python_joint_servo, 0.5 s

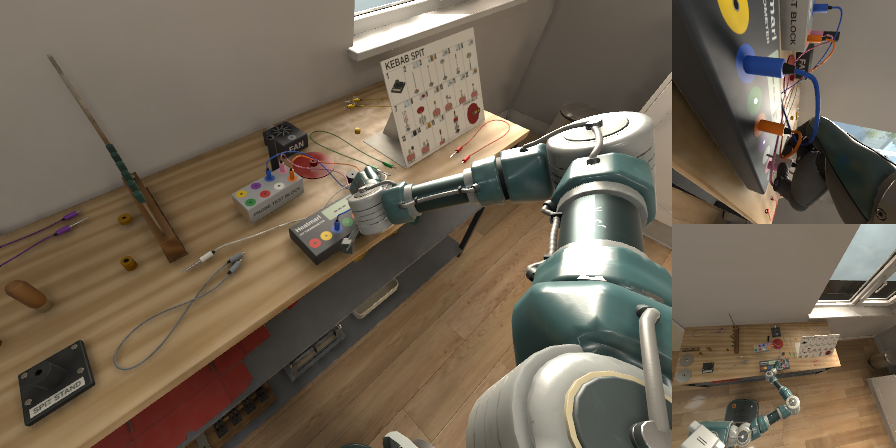R joints 89 66 -123 107 9 -70 50, 549 -425 60, 13 -80 -59, 99 16 0, 1, tips 17 34 106, 18 56 109, 6 45 62, -10 43 56, -22 42 51. Torso joints 637. Base. Camera 120 -44 595, 56 -33 -76, -51 -86 0
arm.servo_j([1.545, 1.147, -2.142, 1.867, 0.155, -1.219, 0.876])
arm.gripper.move(0.001)
arm.move_thumb(0.017, 0.034, 0.106)
arm.move_index(0.018, 0.056, 0.109)
arm.move_middle(0.006, 0.045, 0.062)
arm.move_ring(-0.010, 0.043, 0.056)
arm.move_little(-0.022, 0.042, 0.051)
torso.move(0.637)
base.move(0.000, 0.000, 0.000)

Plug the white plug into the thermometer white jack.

arm.servo_j([1.538, 1.136, -2.143, 1.867, 0.154, -1.231, 0.878])
arm.gripper.move(0.000)
arm.move_thumb(0.019, 0.050, 0.098)
arm.move_index(0.021, 0.041, 0.098)
arm.move_middle(0.006, 0.046, 0.062)
arm.move_little(-0.021, 0.041, 0.052)
base.move(0.000, 0.000, 0.001)
